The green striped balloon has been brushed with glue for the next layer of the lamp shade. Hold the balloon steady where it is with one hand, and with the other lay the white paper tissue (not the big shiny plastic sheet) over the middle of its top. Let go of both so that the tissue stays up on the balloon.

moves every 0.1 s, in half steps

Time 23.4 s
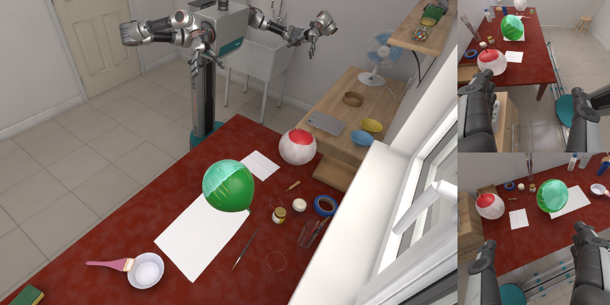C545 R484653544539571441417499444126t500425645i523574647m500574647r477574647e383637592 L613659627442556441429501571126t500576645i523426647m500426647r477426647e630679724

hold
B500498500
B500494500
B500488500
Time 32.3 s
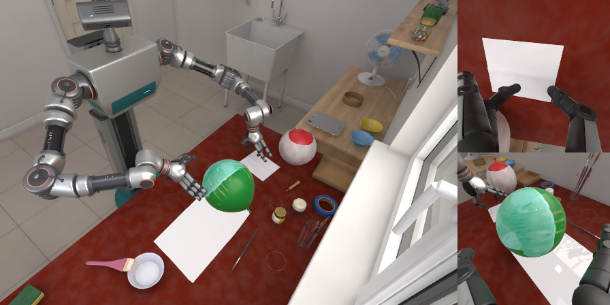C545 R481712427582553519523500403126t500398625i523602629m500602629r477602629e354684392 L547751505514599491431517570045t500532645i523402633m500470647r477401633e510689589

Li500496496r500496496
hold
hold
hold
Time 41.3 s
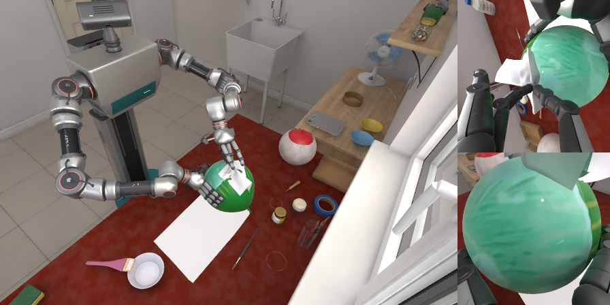C545 R498732433583553519523500403126t500396624i523603628m500601629r477602629e370695400 L509702441527582450461557572000t500508645i523417644m500491648r477422645e507675548

L481516538504500502500
R501504502t500502501m500501500 L483518536
Rm500501499 L486516531504500502500
L487510523
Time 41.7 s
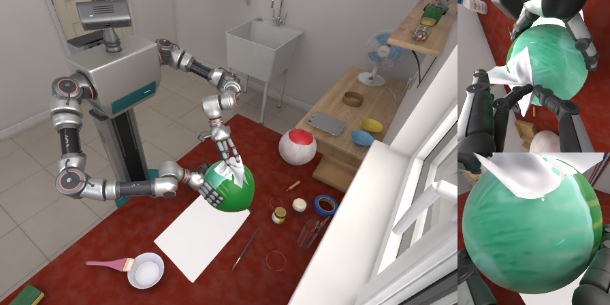C545 R498733434583553519523500403126t500397624i523603628m500603628r477602629e370695400 L506706448526583451461555573000t500508645i523417644m500491648r477422645e509678554

L494506512502500503500
L498502504
hold
hold
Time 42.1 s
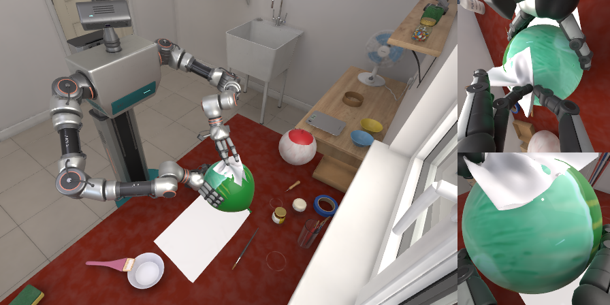C545 R498733434583553519523500403126t500397624i523603628m500602629r477602629e370695400 L505706449525584452460554574000t500508645i523417644m500491648r477422645e509678556

Rt500502502
hold
L500500497
Rm500501499
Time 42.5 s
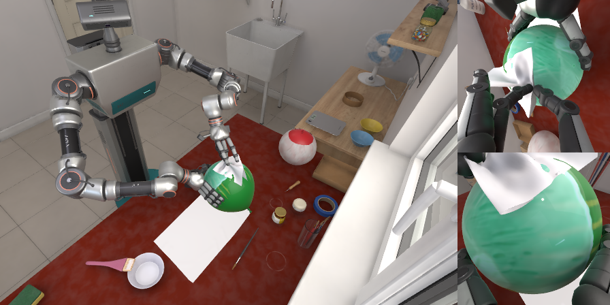C545 R498733434583553519523500403126t500397624i523603628m500602629r477602629e370695400 L505706449525584452460554574000t500508645i523417644m500491648r477422645e509678555

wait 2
Rt500503502
Lt500476486m500539474
L502500499t500490493i500494496m500523485r500493497
L502498499t500514500i500488492m500493497r500483491
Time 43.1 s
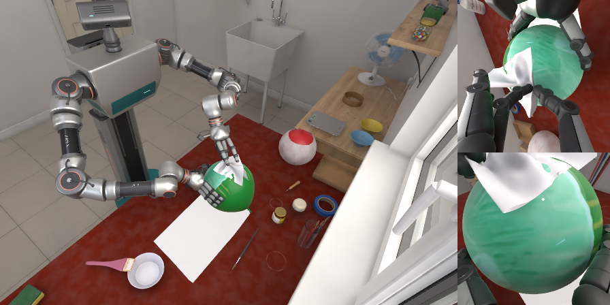C545 R498733434583553519523500403126t500398625i523603628m500602629r477602629e370695400 L505706449525584452460554574000t500508645i523417644m500491648r477422645e509678555

L500496500t500525501i500481486m500472499r500477485
R500504500 Lt500533501m500467500
L502498499t500525500i500491492m500474501
L500494500t500514500i500496496m500489500r500495496
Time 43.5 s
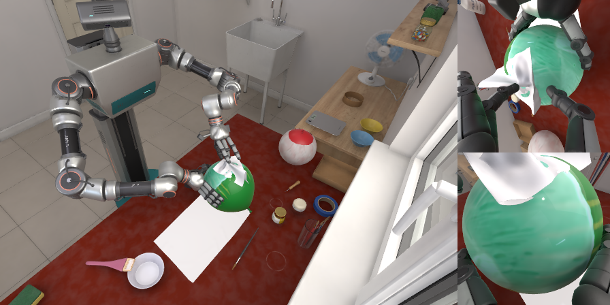C545 R498733434583553519523500403126t500398625i523603628m500602628r477602629e370695400 L505705449525584452460554574052t500534645i523400631m500464647r477400631e509678555

L495482509i500497497
L492468522
R503504500t500502502 L491458530i500496496
L495454539i500496496
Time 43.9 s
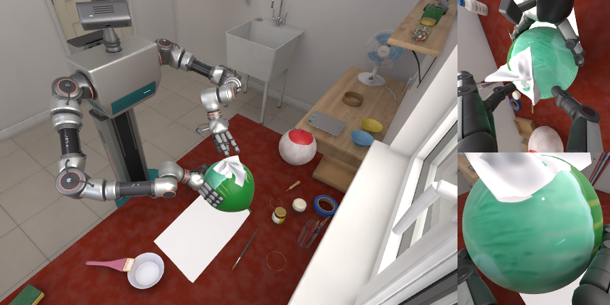C545 R498733434583553519523500403126t500398625i523603628m500602628r477602629e370695400 L503699453525584452460554574060t500540645i523401632m500462647r477397629e511675557

Ri500499501 L512450551e515484539
R500504500t500502502 L525446561i500496496
R497500500 L532448566
R490492497 L532452564
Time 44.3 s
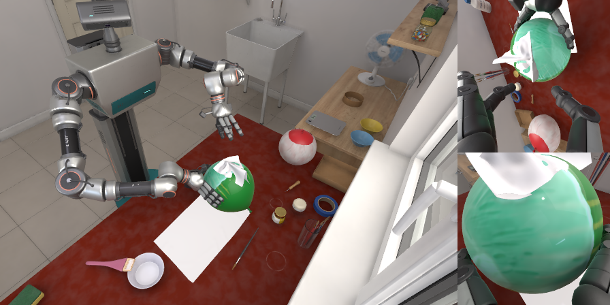C545 R498733434583553519523500403126t500397625i523603628m500602628r477602629e370695400 L507687466525584452460554574060t500540645i523401633m500462647r477397629e515670568

R483484495 L528458555
R474476493500500503500t500501500 L522466544i500496496
R457464491499500506500t500499499 L515476532
R445454488497500510500 L510484520
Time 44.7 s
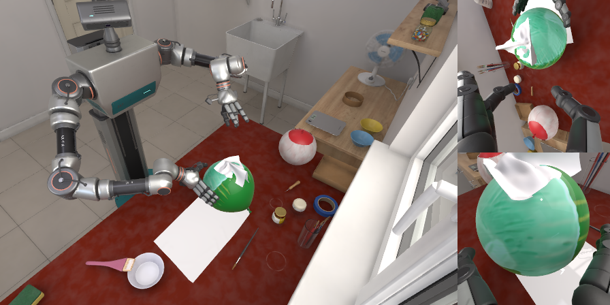C545 R493729433582554519522500403126t500399626i523602629m500602629r477602629e364692397 L512680476525584452460554574060t500540645i523402633m500462647r477397629e516666577

R435448485497500510500 L506492511
R429444484499498511500 Li500496496
R430446486497498512500
R438450485499500511500
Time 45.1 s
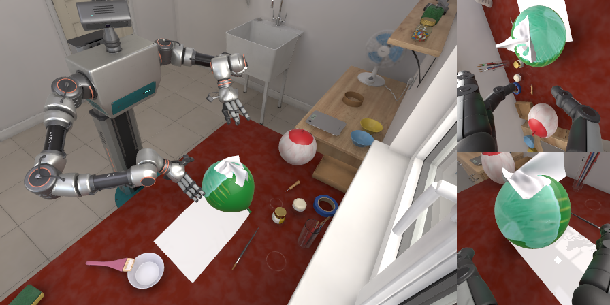C545 R476716429577562517522500403126t500398625i523602629m500602629r477602629e353683391 L513678478525584452460554574060t500540645i523402633m500462647r477397629e516666579

R447458488499500508500
R458466492499498508500 Li500496496
R469476493
R481482495498500504500
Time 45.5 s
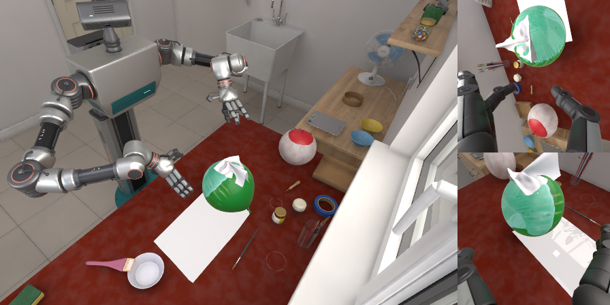C545 R466708427573566517523500403126t500398625i523602629m500602629r477602629e346677389 L513678478525584452460554574060t500540645i523402633m500462647r477397629e516666579

R490492497500500503500
Li500496496
hold
hold
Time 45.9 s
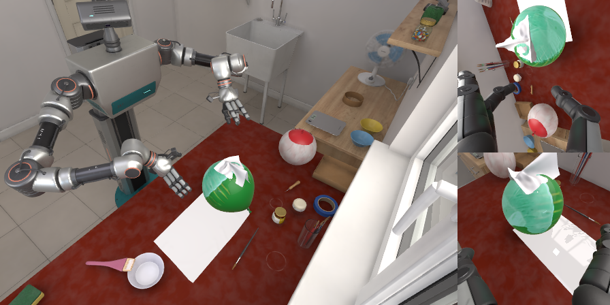C545 R465707426573567517522500403126t500398625i523602629m500602629r477602629e345676389 L513678478525584452460554574060t500540645i523402634m500462647r477397629e516666578

hold
Li500496496
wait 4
Li500496497
hold
hold
Li500496496
hold
Li500496497
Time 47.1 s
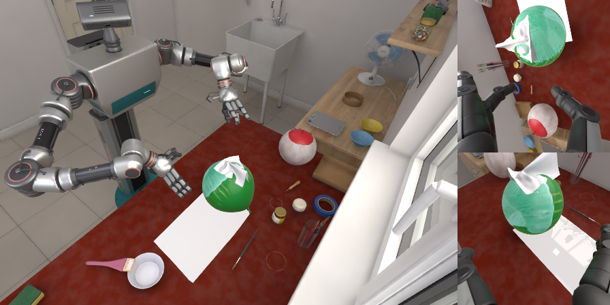C545 R465707426573567517523500403126t500398625i523602629m500602629r477602629e345676389 L513678478525584452460554574060t500540645i523400632m500462647r477397629e516666578

hold
hold
Li500499499
hold
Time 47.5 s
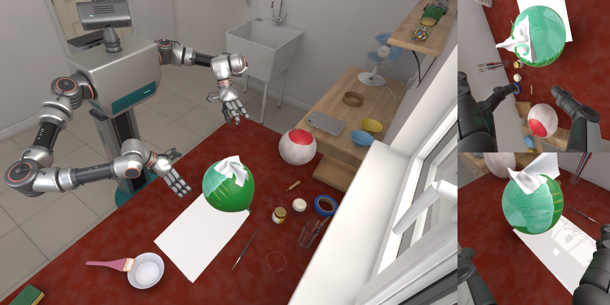C545 R465707426573567517523500403126t500398625i523602629m500602629r477602629e345676389 L513678478525584452460554574060t500540645i523397629m500462647r477397629e516666578

hold
hold
hold
hold
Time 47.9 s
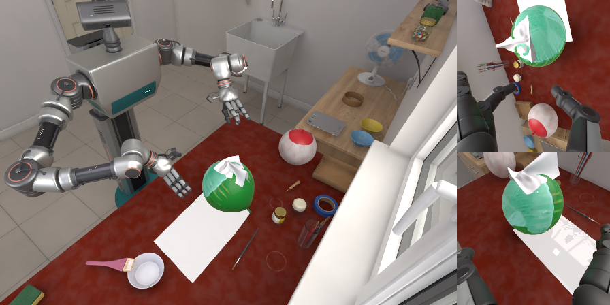C545 R465707426573567517523500403126t500398625i523602629m500602629r477602629e345676389 L513678478525584452460554574060t500540645i523398629m500462647r477397629e516666578

hold
hold
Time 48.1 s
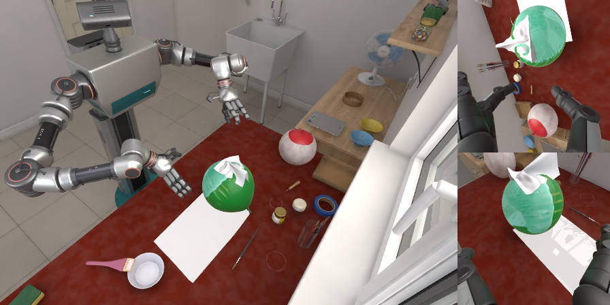C545 R465707426573567517523500403126t500398625i523602629m500602629r477602629e345676389 L513678478525584452460554574060t500540645i523398629m500462647r477397629e516666578

hold
hold
hold
hold
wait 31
done
